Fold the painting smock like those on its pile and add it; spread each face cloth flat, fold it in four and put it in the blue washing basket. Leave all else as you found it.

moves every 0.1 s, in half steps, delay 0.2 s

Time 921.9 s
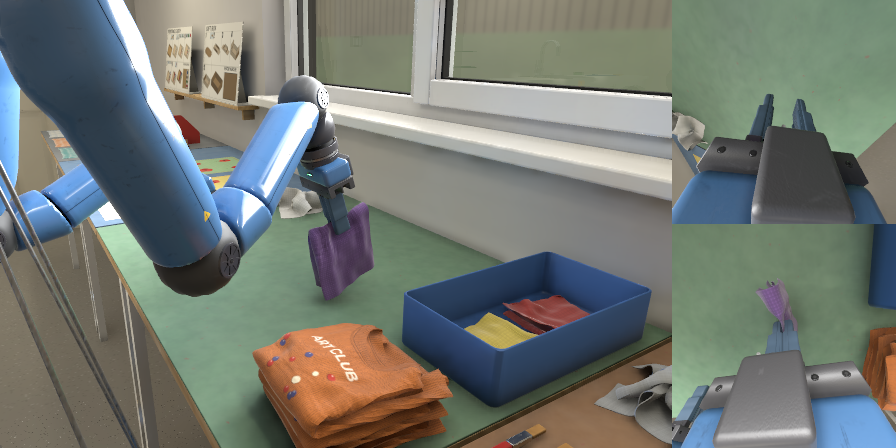C518 R503577470525596516552501415004e459559397 L439595501529594518420534450030e370567435

R553498484499500506500
R556500480499500506500
R560504477499500506500
R563508475499500506500
R561508473501498506500
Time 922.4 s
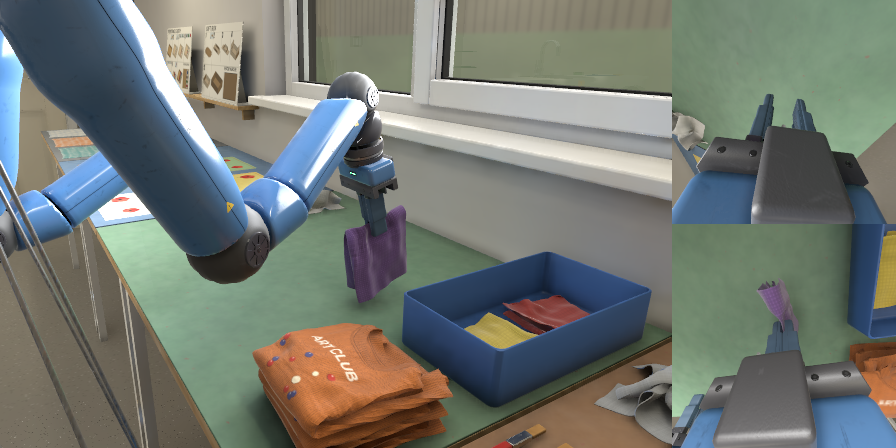C518 R519577466519597514552502415004e468555398 L439595501529594518420534450030e370567435

R548508477
R533506485500500502500
R515502492
R505500497
hold
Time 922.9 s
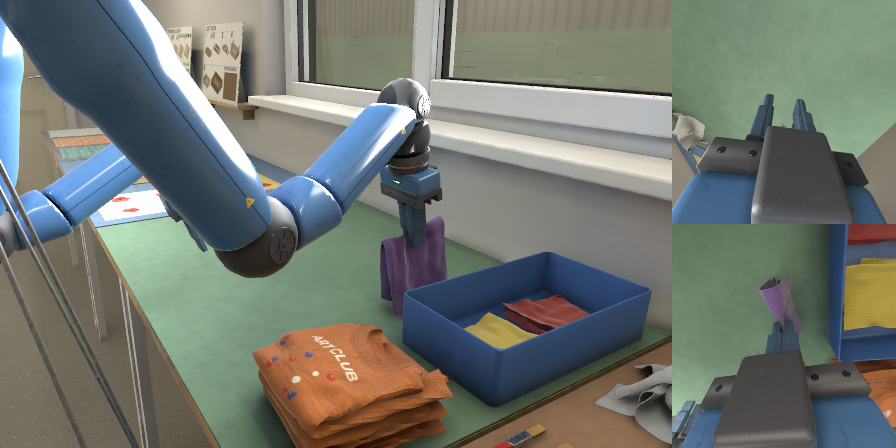C518 R533579460514598514553505415004e475553397 L439595500529594518420534450030e370567435

hold
hold
hold
hold
hold
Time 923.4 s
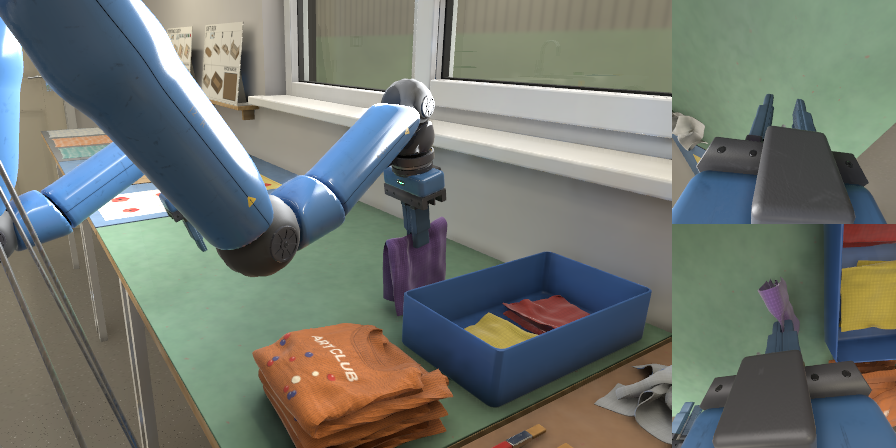C518 R534579460514598514553504415004e476553397 L439595501529594518420534450030e370567435

hold
hold
hold
hold
R503500494502500502500
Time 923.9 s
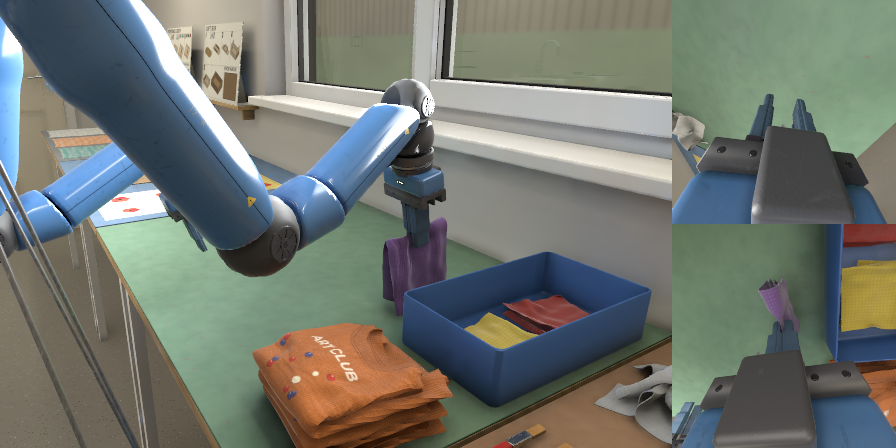C518 R534579460514598514553504415004e476553397 L439595501529594518420534450030e370567435

R506502487503500505500
R511504479505500507500
R518506472505498507500
R519506471505498505500
R519506471505500505500
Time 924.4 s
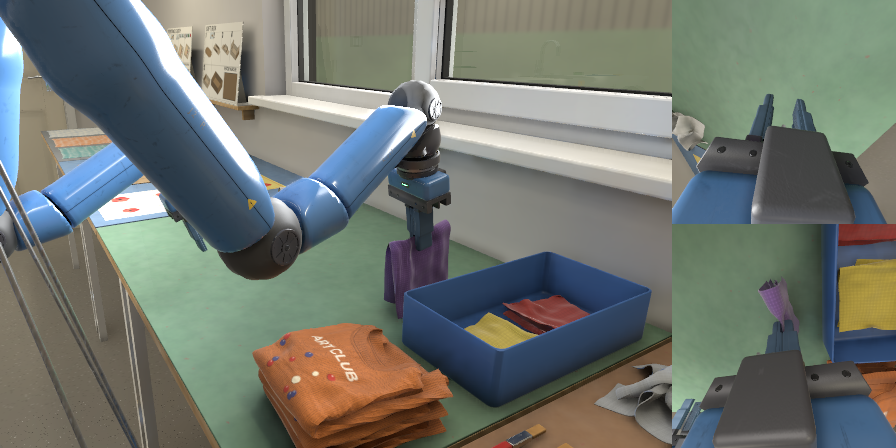C518 R535580457511598516553508415004e477553395 L439595501529594518420534450030e370567435

R519504471505500505500
R516502472506500503500
R516502472504500503500
R516502472504500503500
R517502470504500503500
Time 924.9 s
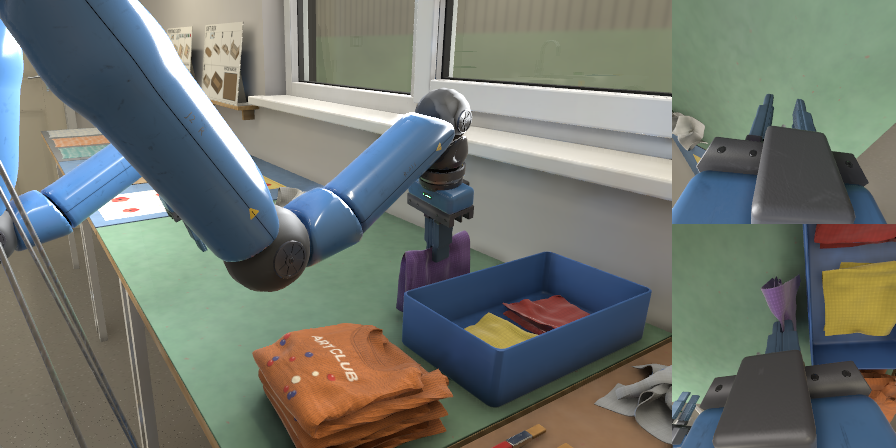C518 R540581449507597521553514416004e479555390 L439595501529594518420534450030e370567435

R517502470504500503500
R518502472504500503500
R518502472
R516502472502498502500
R516502472504498503500
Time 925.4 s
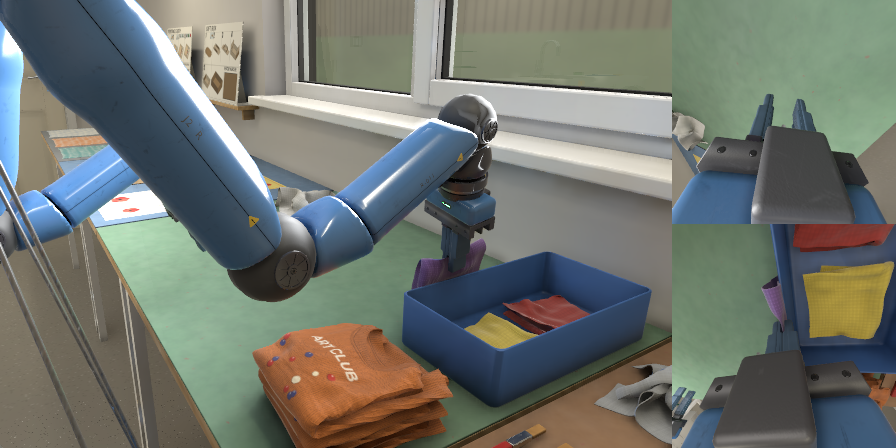C518 R545582441504597525553519417004e481555386 L439595501529594518420534450030e370567435

R519502471502500502500
R516504472499500504500
R516508472
R519514471497500504500
R516516474497500504500
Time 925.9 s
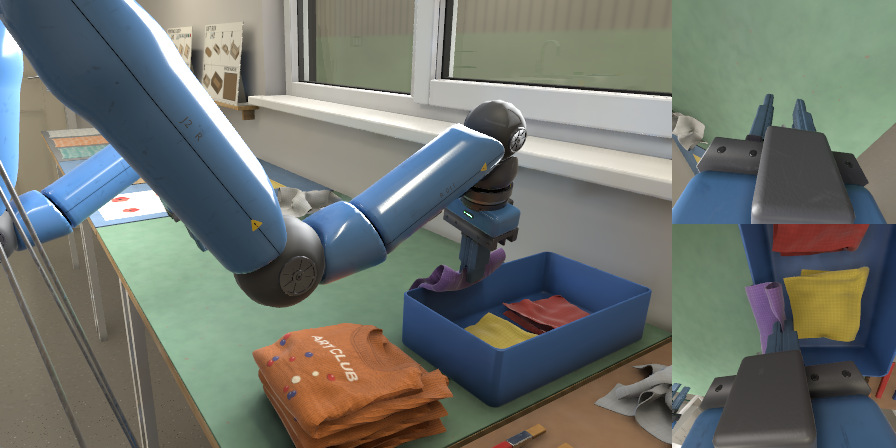C518 R550583433502597526553521418004e484555382 L439595500529594518420534450030e370567435

R511512479497500504500
R506506489
hold
hold
hold
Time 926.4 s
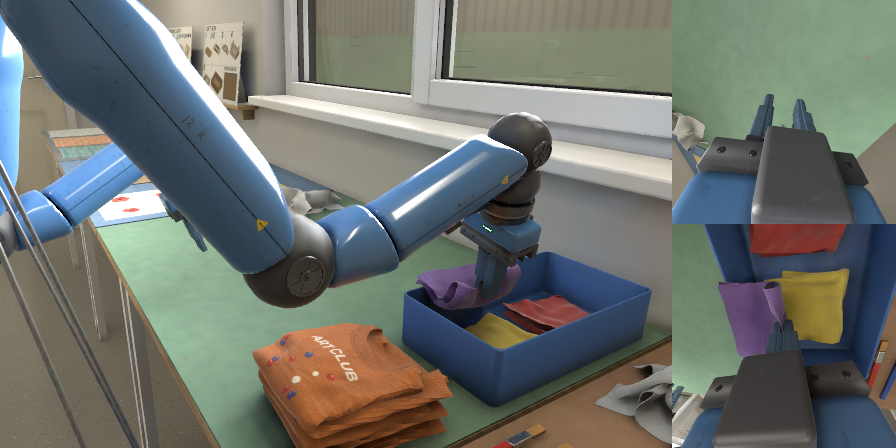C518 R554586427499597524552521417004e486554380 L439595500529594518420534450030e370567435

hold
hold
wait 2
R501502496
R505502491
R511504483500498502500
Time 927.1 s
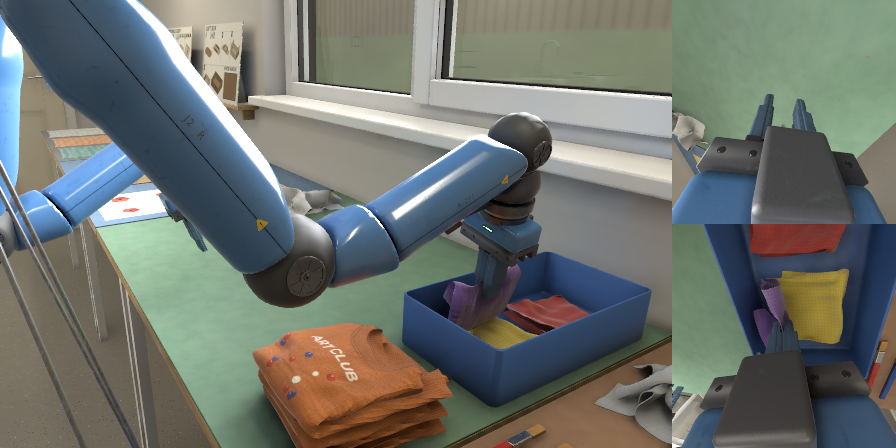C518 R554586427499597524552521417004e486554380 L439595500529594518420534450030e370567435

R513504480
R513506480498500502500
R511506479498500502500
R509504483
R506502489500500502500
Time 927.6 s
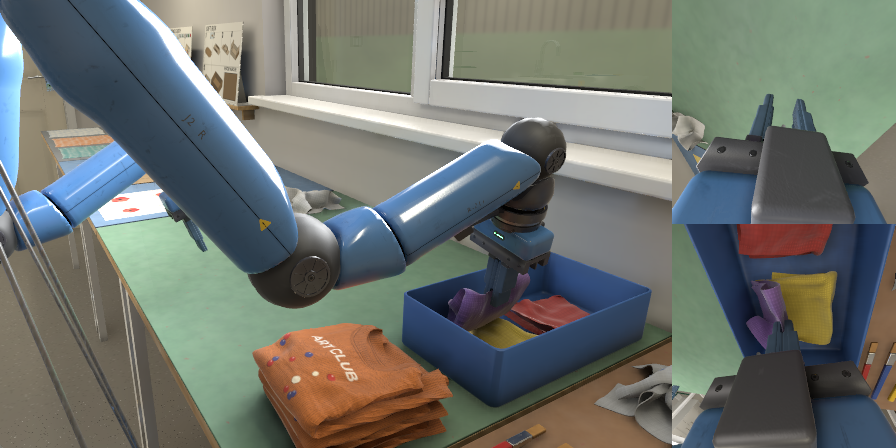C518 R557588423497597523553521418004e488553379 L439595500529594518420534450030e370567435

R503500494
hold
hold
hold
R502504498
R503508494498500502500
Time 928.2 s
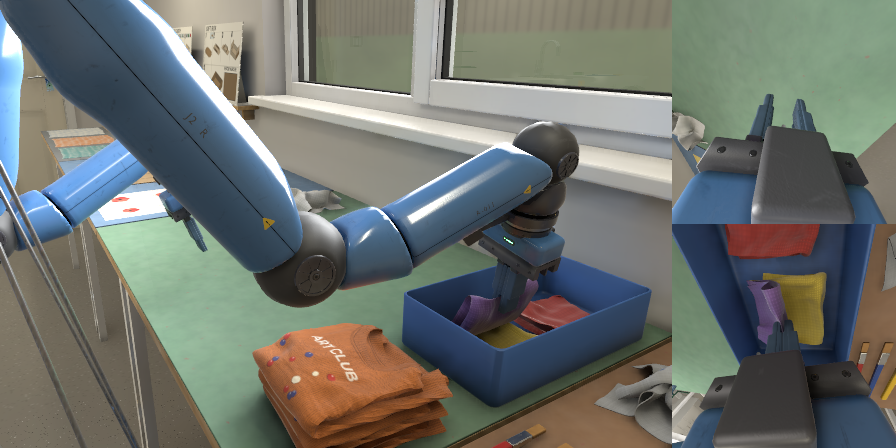C518 R558588420496597523552521418004e489553378 L439595501529594518420534450030e370567435

R505512491495500503500
R508518487495500503500
R508520487495500503500
R508518487496500501500
R508516489496500501500
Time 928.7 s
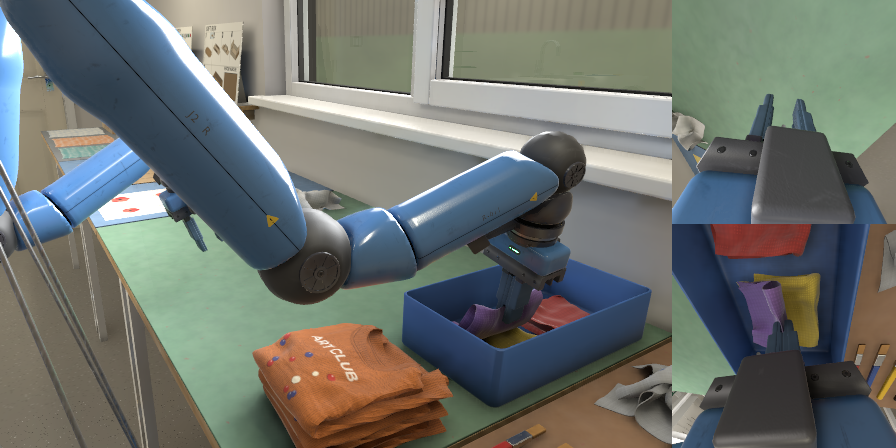C518 R559592418494598519552520417004e490552378 L439595501529594518420534450030e370567435

R506514489496500501500
R506514489496500501500
R505514491496500501500
R505514491496500501500
R505512491496500499500
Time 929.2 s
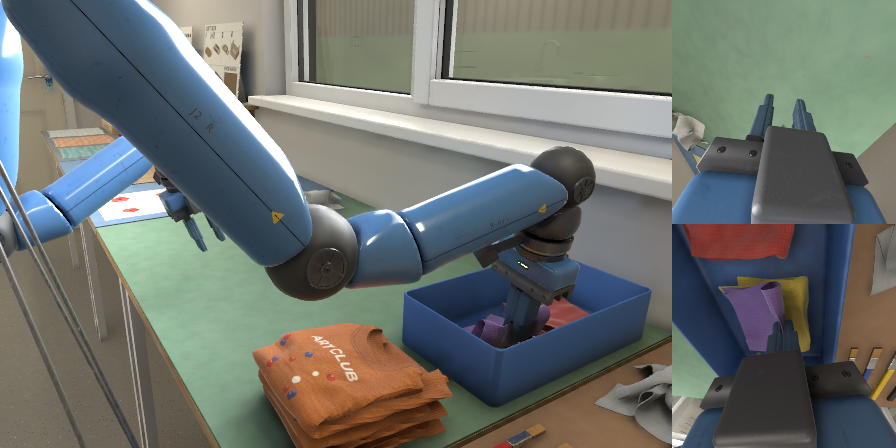C518 R561597415492599515552517416004e492551378 L439595501529594518420534450030e370567435

R505510493496500497500
R505508493496500497500
R505506493496500497500
R503504494496500497500
R500504498
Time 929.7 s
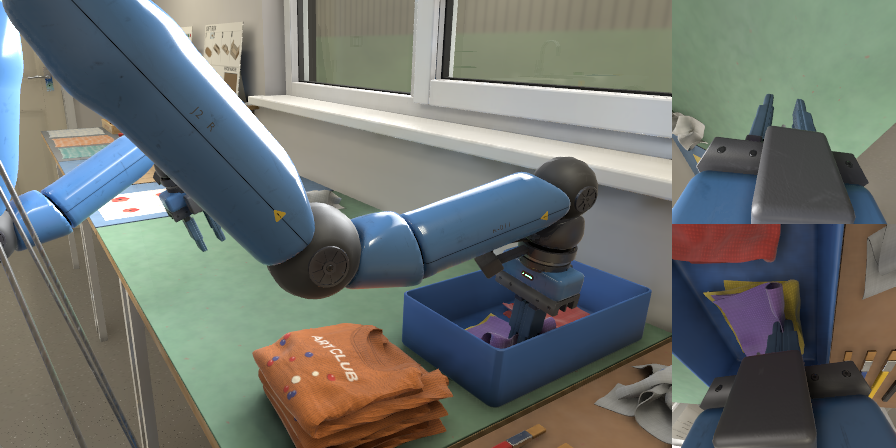C518 R563600413493599512552513416004e492551378 L439595501529594518420534450030e370567435

hold
hold
R500498500
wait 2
R500500500500500500510
R500500498500500502511
R500498498
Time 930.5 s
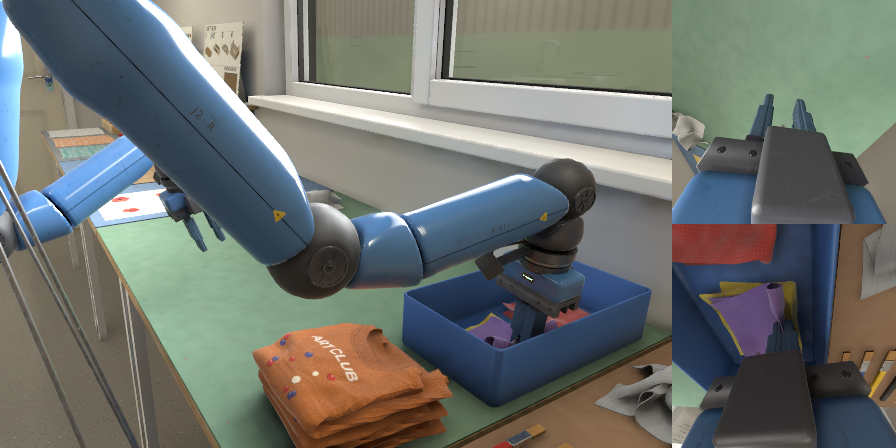C518 R563600412494599510552512415004e492551378 L439595501529594518420534450030e370567435

R500498498500500500519
hold
R500498498
R500496498
R500496498
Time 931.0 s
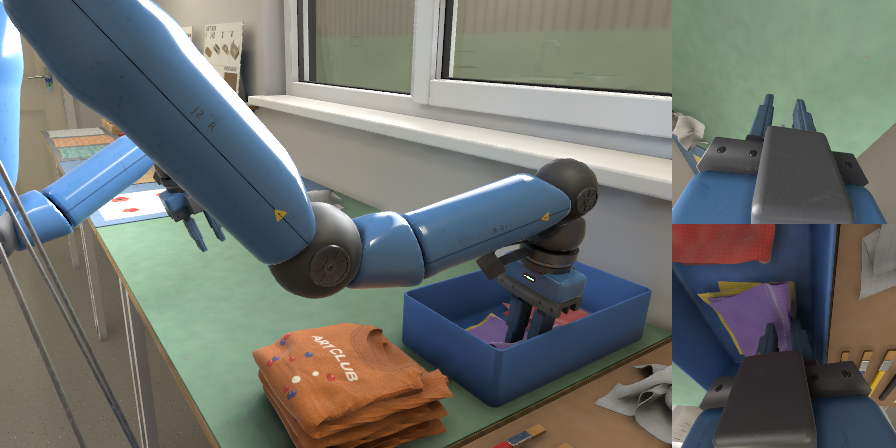C518 R563600412494599510552512415023e493550378 L439595500529594518420534450030e370567435

R500494498
R503494496498500500500
R503492496
R500490498498500498500
R500490498
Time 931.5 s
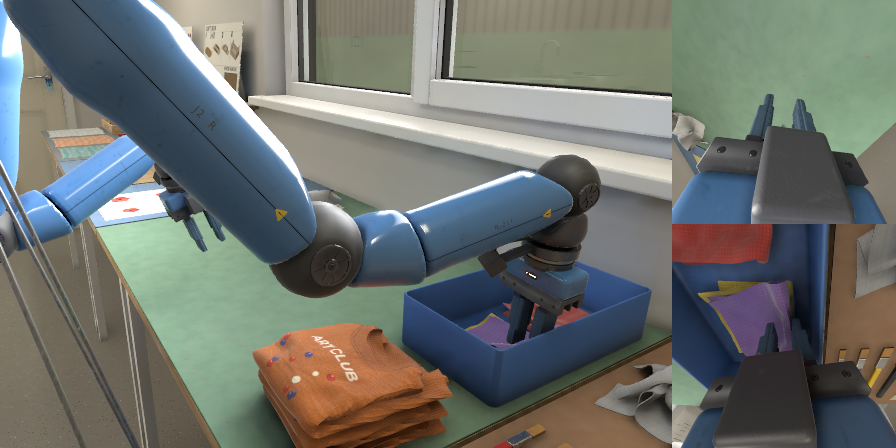C518 R564599411494599509552511415023e493550378 L439595500529594518420534450030e370567435

R500488500498500498500
R500486502501500496500
R498484502501500494500
R498482502501500494500
R498480502501500492500
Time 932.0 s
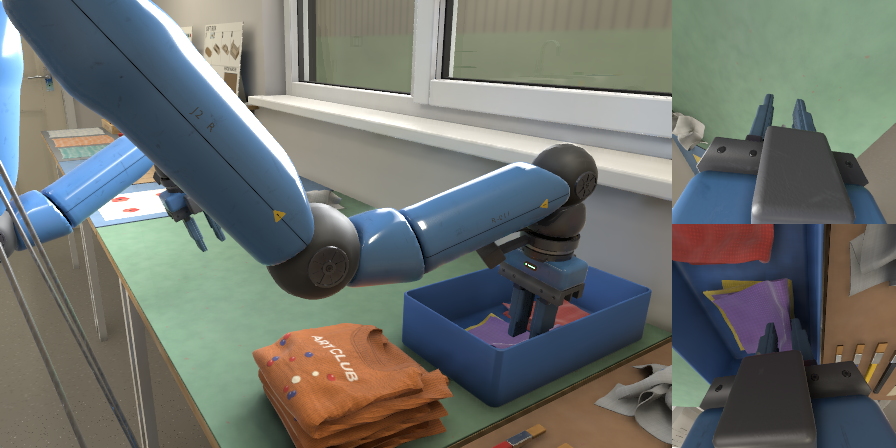C518 R564596411497600509552509415023e492551378 L439595501529594518420534450030e370567435

R498480502501500492500
R498480502503500492503
R497478504503500492500
R493476507501500492500
R490472511503500490500
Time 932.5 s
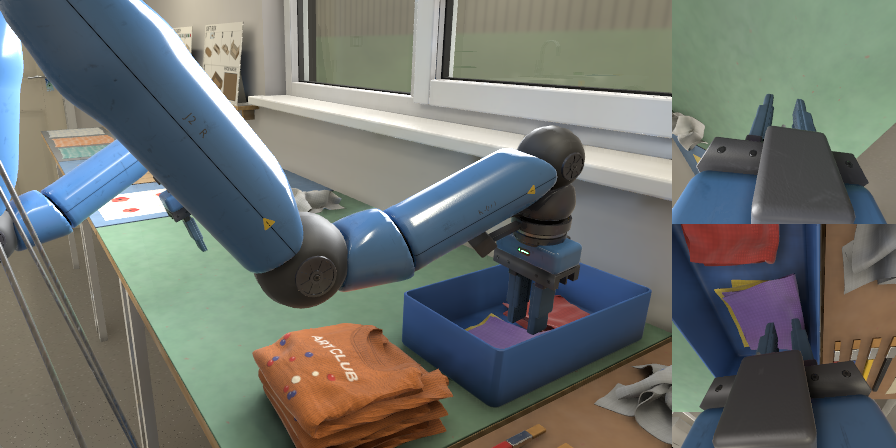C518 R563590412504599511553507415023e489553378 L439595501529594518420534450030e370567435

R488470512504500488500
R486472512504502488500
R486476512503502490500
R491480509503500492500
R495488505
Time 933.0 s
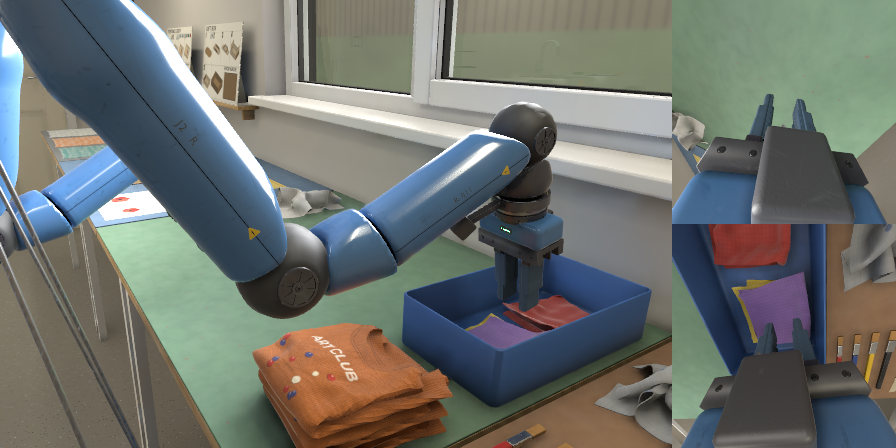C518 R560583415514598514553504415026e485556378 L439595501529594518420534450030e370567435

R497494504500500498500
hold
hold
hold
B500502500
B500507500
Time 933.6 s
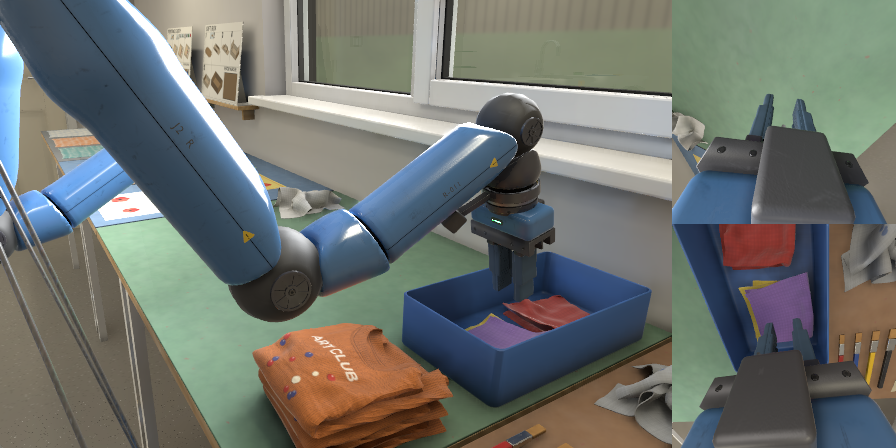C518 R559580416517597515553503415026e483557378 L439595501529594518420534450030e370567435

B499515500
B498523500
B498530500
B498537500
B498543500
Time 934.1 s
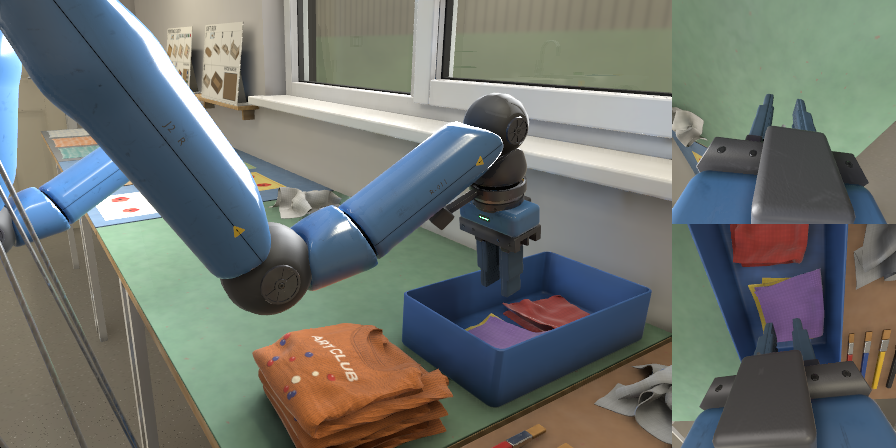C518 R555581422517597515553504415026e479557382 L435595506529594518420534451030e366567440

B498548500
B497551500
B497554500
B497557500
B497559501
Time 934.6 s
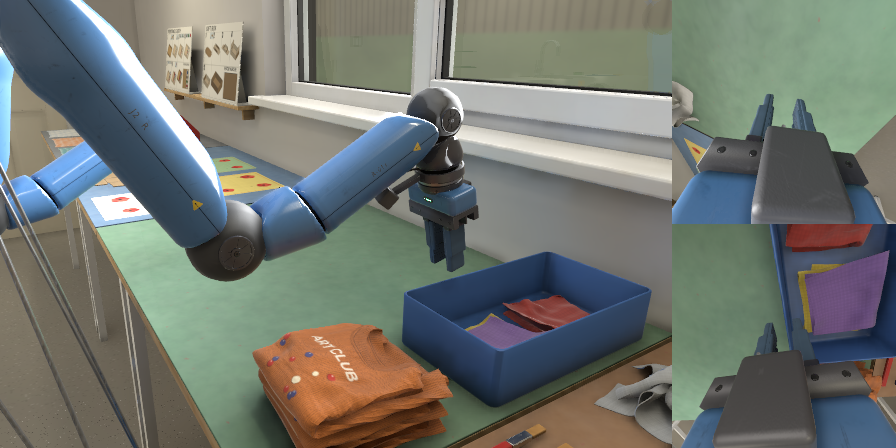C518 R542580441517597515553504415026e466557403 L422595525529594518420534450030e353567460

B496559501
B497559500
B497557500
B497554500
B497550500
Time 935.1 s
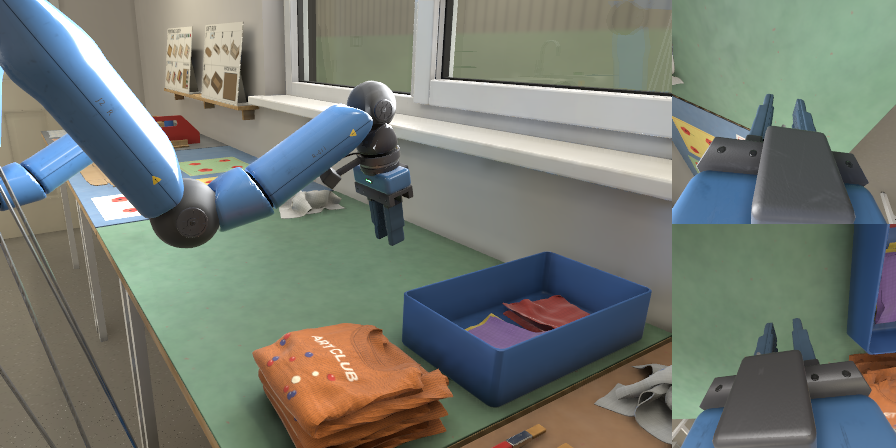C518 R523580468517597515553503415026e447557430 L403595552529594518420534450030e334567487

B498545500
B498540500
B498535500
B498528500
B499520500
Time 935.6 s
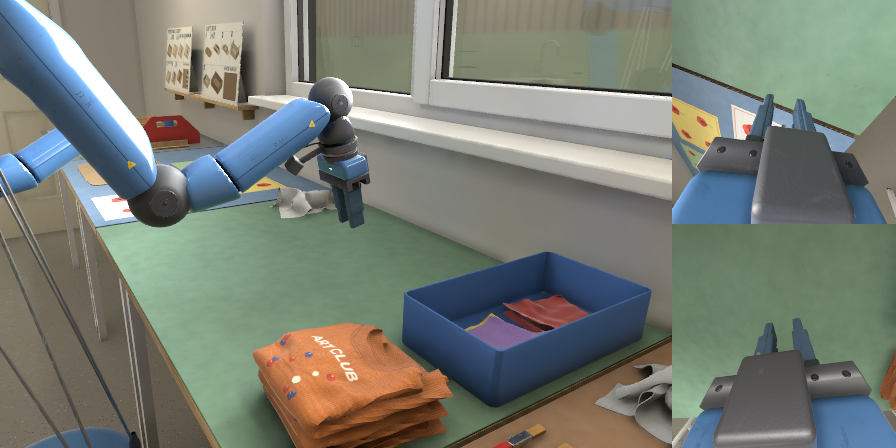C518 R506580492517597514553503415026e431557452 L386595576529594518420534450030e318567509

B500513500
hold
hold
B499500500
B499502500
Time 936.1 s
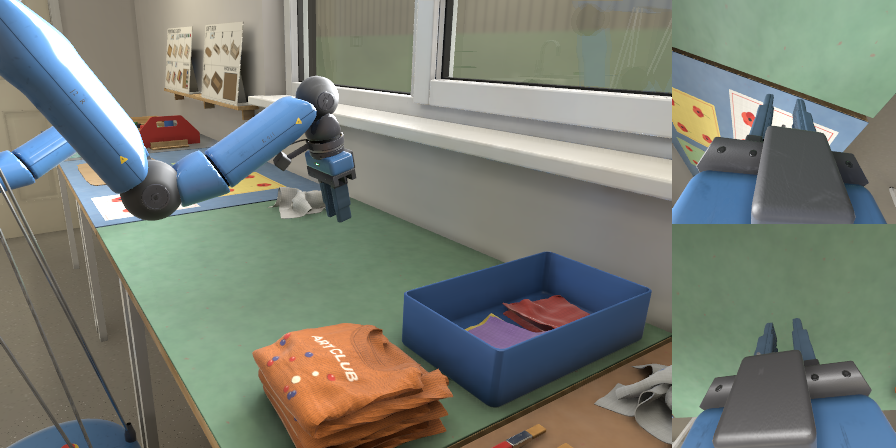C518 R502580499517597514553503415026e426557460 L381595583529594518420534450030e313567518

B500504500
B500505500
B500506500
B500506500
B500506500
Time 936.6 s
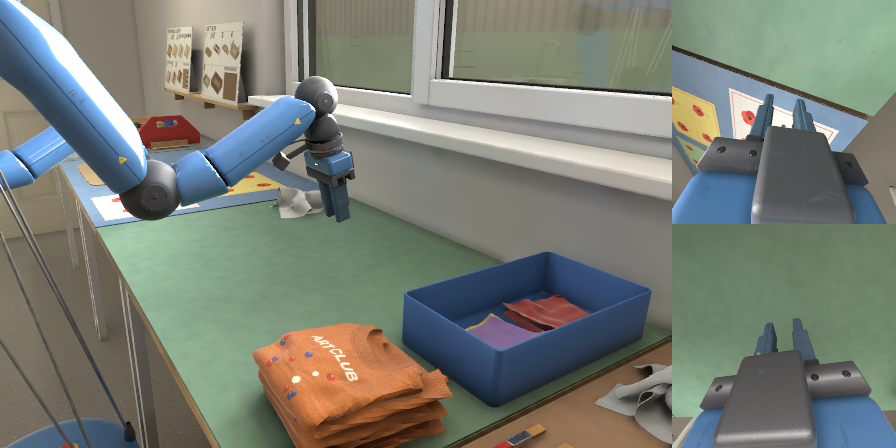C518 R501580500517597515553503415026e425557461 L381595584529594518420534450030e312567518

B499507500
B499508500
B499509500
B500509500
B500509500
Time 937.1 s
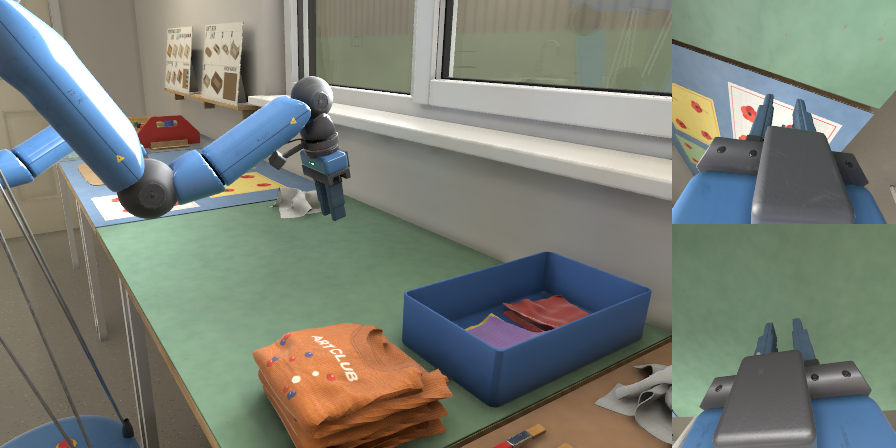C518 R499580503517597515553503415026e423557464 L378595587529594518420534450030e310567522

B500509500
B499510500
B499510500
B499511500
B500511500
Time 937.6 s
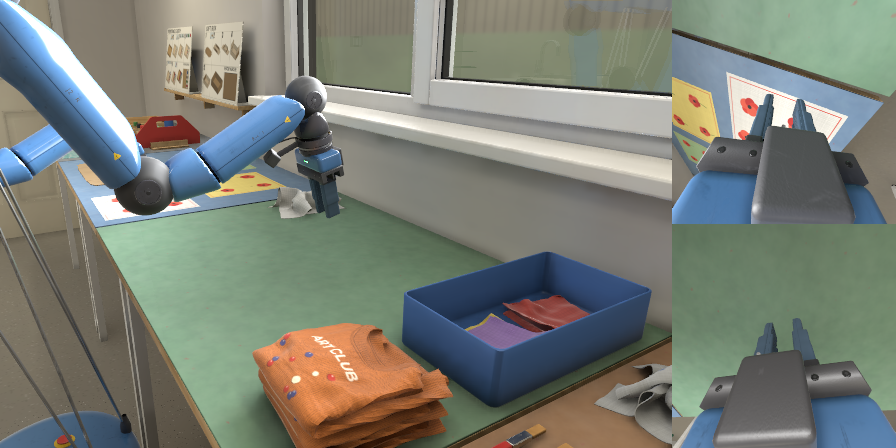C518 R496580507517597515553503415026e420557468 L375595591529594518420534450030e307567526

B500511500
B499510501
B499510500
B500510500
B500510500
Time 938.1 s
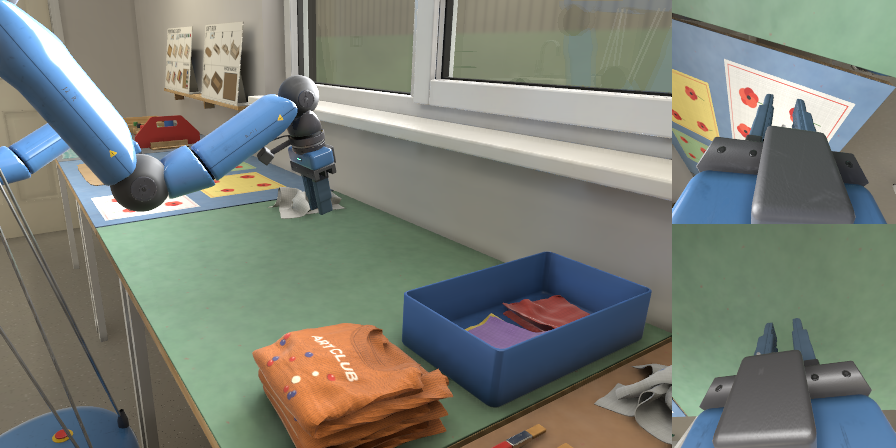C518 R493580512517597515553503415026e416557473 L372595597529594518420534450030e303567531

B499509500
B499509500
B500508500
B500508500
B499507500
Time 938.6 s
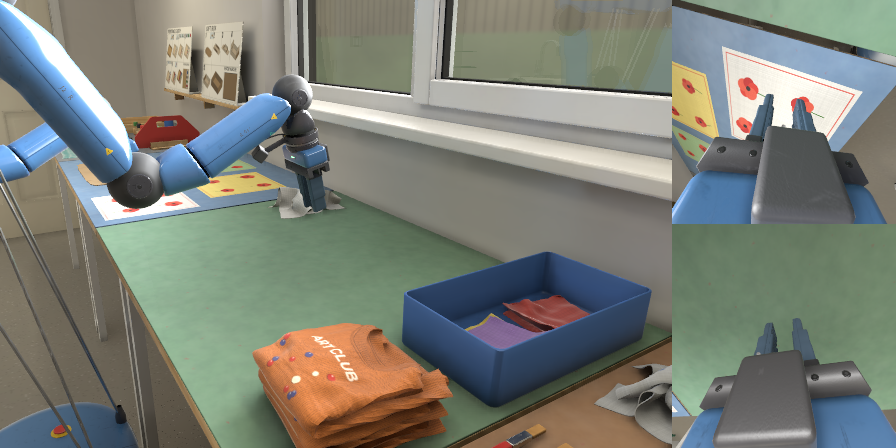C518 R489580516517597515553503415026e413557478 L369595601529594518420534450030e300567535

B499506500
B500505500
B500505500
B500504500
B500503500
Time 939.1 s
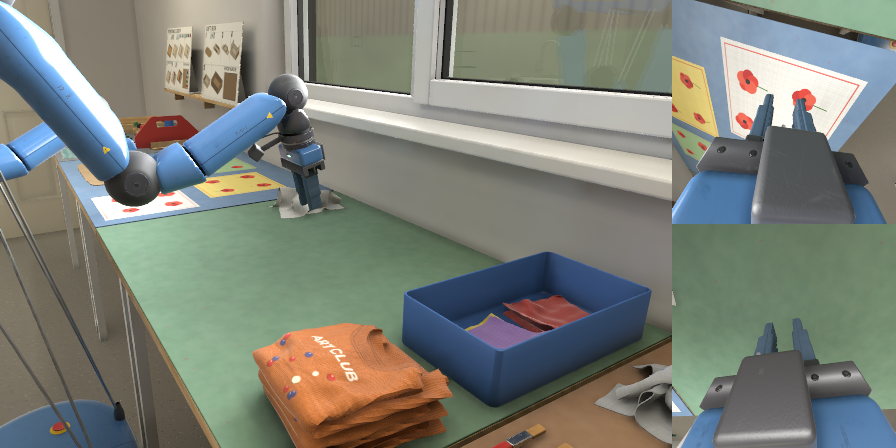C518 R487580519517597515553503415026e411557481 L367595603529594518420534450030e298567538

hold
B500501500
hold
hold
hold
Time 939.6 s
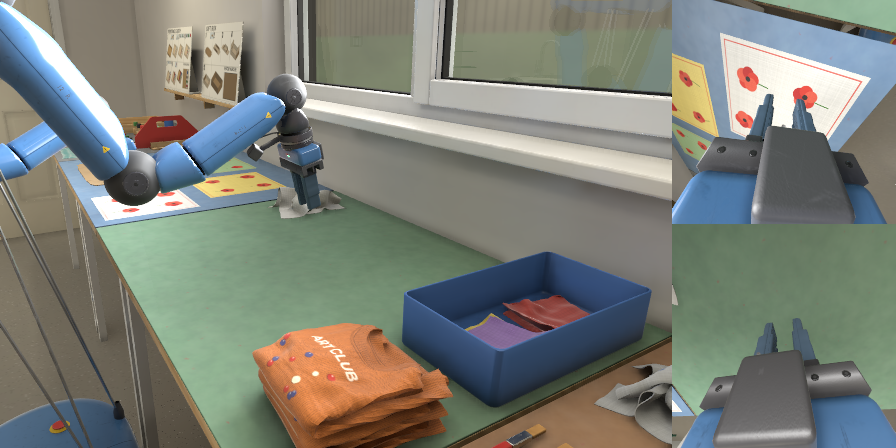C518 R487580520517597515553503415026e411557482 L366595605529594518420534450030e298567539

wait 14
R497500506500496500500 L506498501
R494502515498492500503 L512496502
R490504527496488499500 L520494503
R484506538496482497500 L530492505500500502500
R480506548494478497500 L538492506
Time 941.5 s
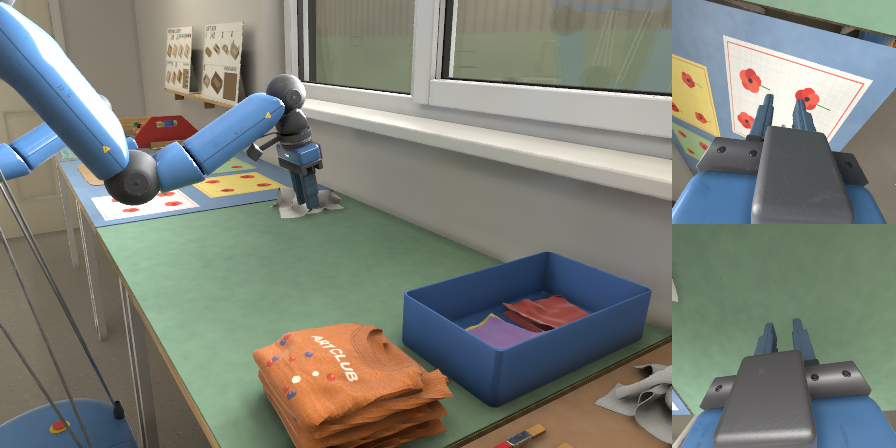C518 R486581523517598514557502418026e410557482 L368594605529594518420534450030e298567541

R478508553494474499500 L545490507
R477510559494470499500 L551488508498500502500
R474512563492468497500 L555488509
R476510563492468497500 L558486507
R476510563494468497504 L558488507498500502500
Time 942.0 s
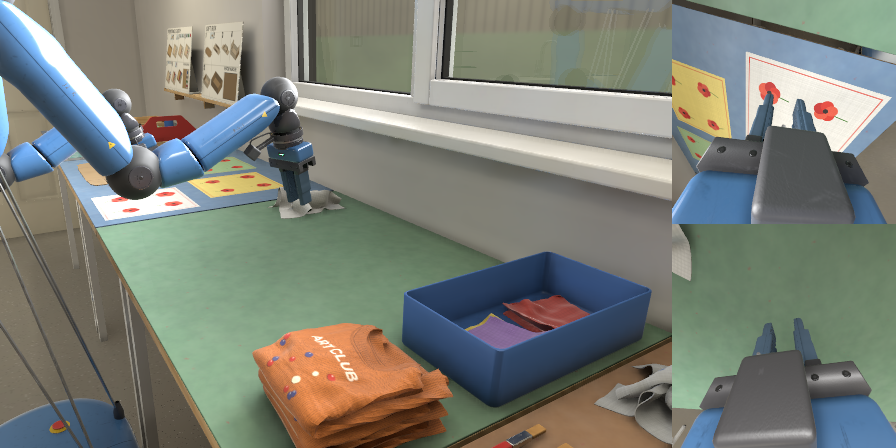C518 R480583537515598513575497434029e409556488 L380591607527595517420532450030e306569550

R477512559494468499500 L558490507
R479512555494470499500 L556490507500500502500
R482512552494470499500 L552492506500500502500
R482514550494470499500 L550496506498502502500
R482516552494468499500 L546498505498502502500
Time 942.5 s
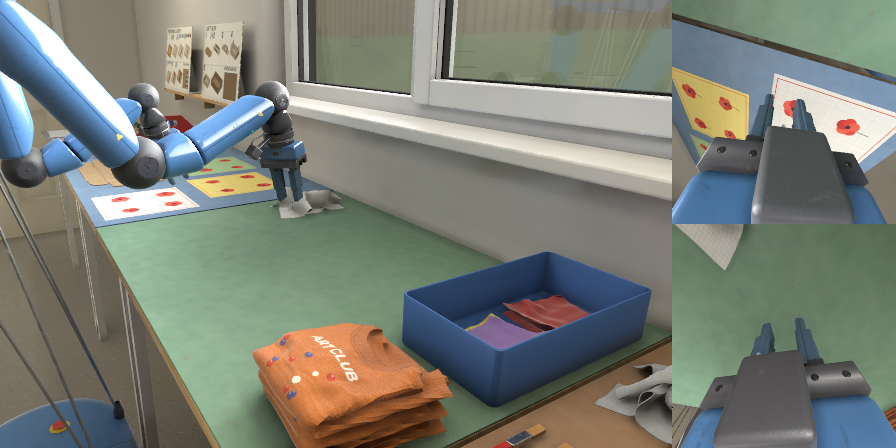C518 R474587554514598511591492459033e408553497 L396589609525595516419530450030e320569560

R481518554492468499500 L546498503498500502500
R484520552492468499500 L548498503497500504500
R484520550494468499500 L550498504497500504500
R485520546494468499500 L552500502497500504500
R487520543494472499500 L552500502499500504500
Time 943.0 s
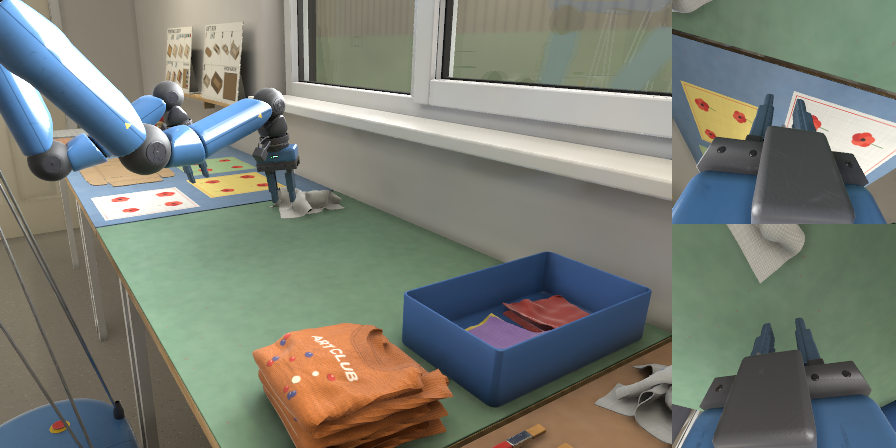C518 R469592568512599507599489490033e409548505 L410588610523596514418526449030e332566566

R492518537496478501500 L552498502499500504500
R495518530496482501500 L550498502497500504500
R498520524498484502500 L544498501497500504500
R499522520498488502500 L540498502497500504500
R499522518497490504500 L534498501498500502500
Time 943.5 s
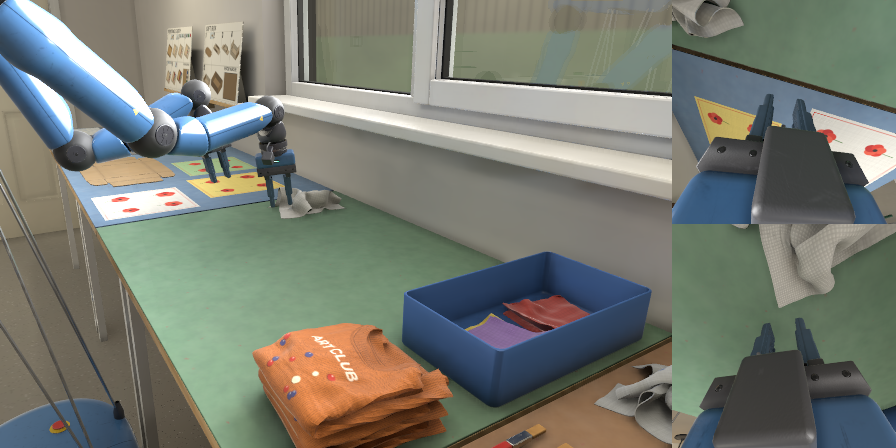C518 R467598579510599504599490513033e410542513 L424589611518598512417522449030e345561571

R500520516497492504500 L528498500498500502500
R500514512500494502500 L520500499
R501510508 L512500500
R500506502500498500500
R500500500 L502498500
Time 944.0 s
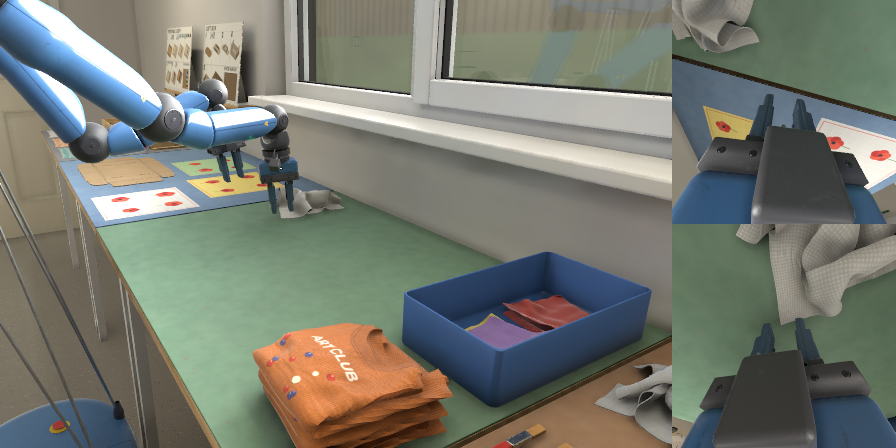C518 R467603583507600503597493522033e413535519 L432589611516598510416519448030e353557574

hold
hold
R500502502500502502500
R502508502
R504510503500504500500
R502512502500504500500
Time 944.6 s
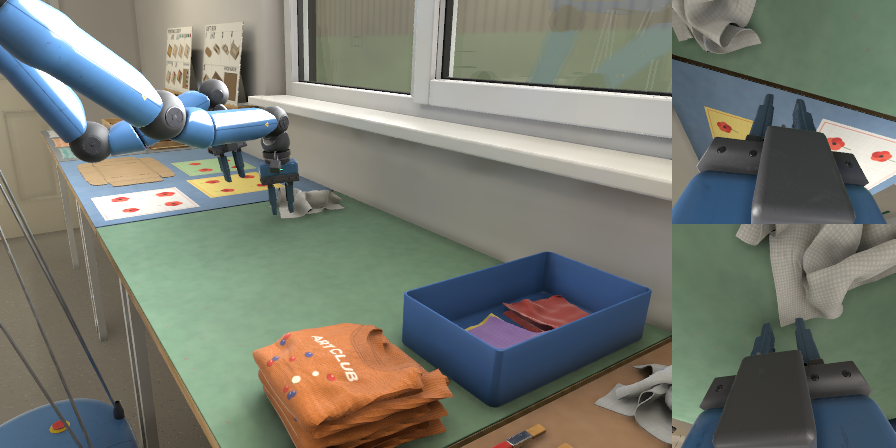C518 R467604583506600503597493522033e414533520 L432588611516598510417519448030e354557574

R501510504500504502500
R500508502
R500504500
hold
hold
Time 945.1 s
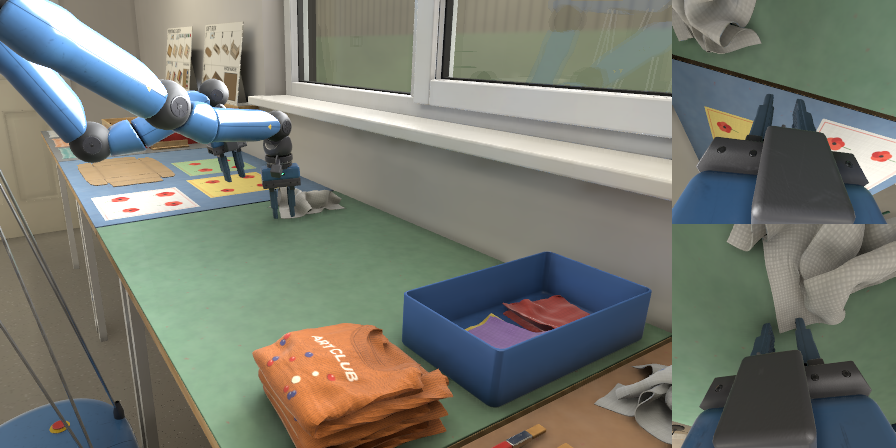C518 R467607584505600502598495519033e416529522 L432588611516598510417519448030e354557574

hold
R500502500
hold
R500502500
R500504500498500500494
hold
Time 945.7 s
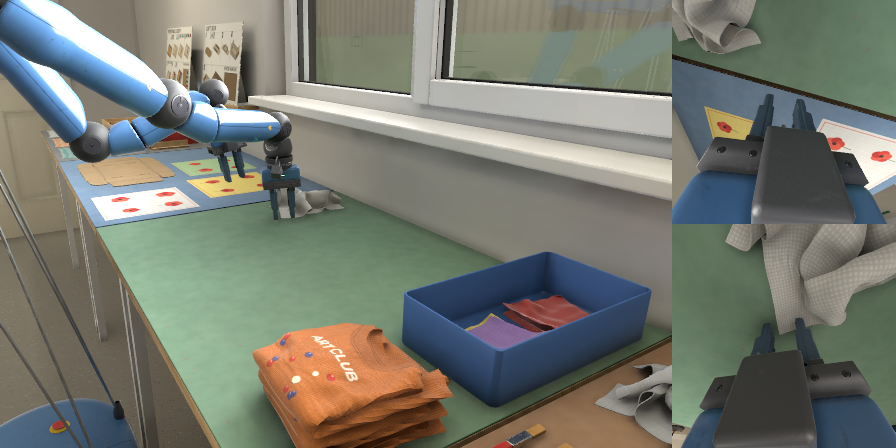C518 R467608584505600503598494519033e416529522 L432589611516598510417519448030e354557574

hold
R500502500
R500504500
hold
R502504500502500498495
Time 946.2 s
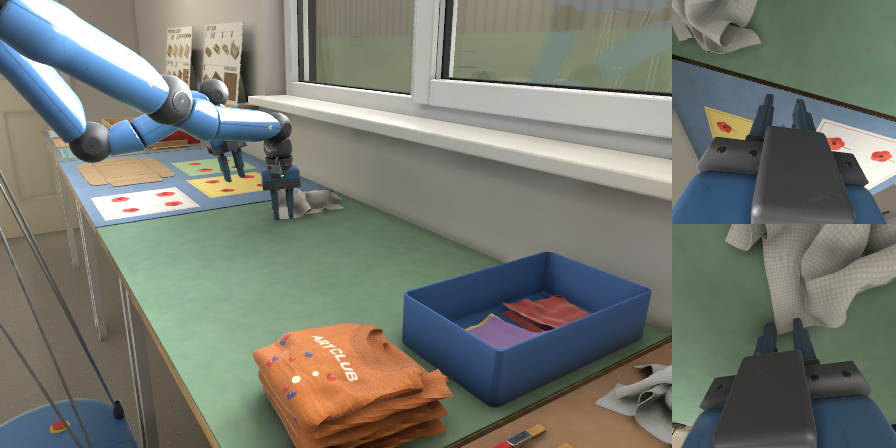C518 R467608584505600501598495519027e417527523 L432588611516598510417519448030e354557574

hold
R500506500500500500497
hold
R502504500500500498496
hold
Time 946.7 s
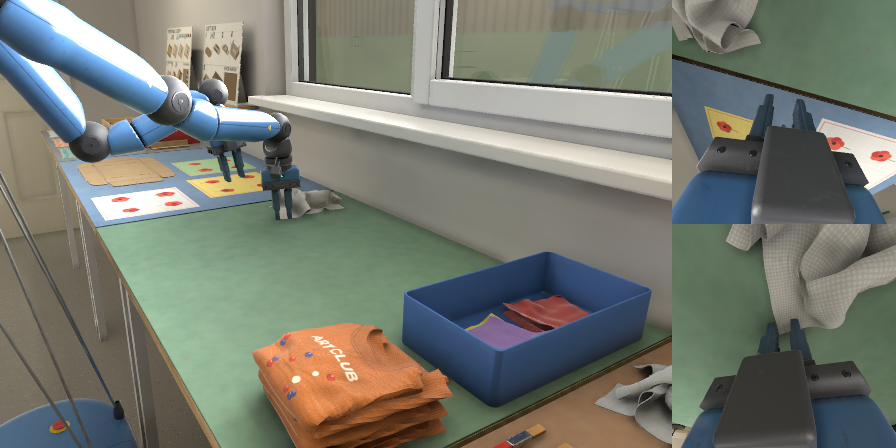C518 R467608584505600502598495519020e416527523 L432588611517598510417519448030e354557574

R502506500
hold
R502506500500500500493 L500500500
R502504500
R502504498500500500497
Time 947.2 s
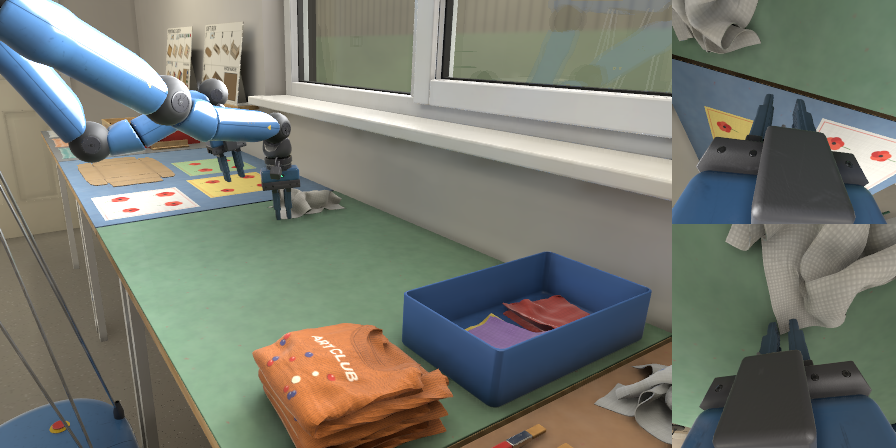C518 R467608584505600502598494519012e416527523 L432588611517598510417520448030e354557574

R500506498
hold
hold
hold
R498504498
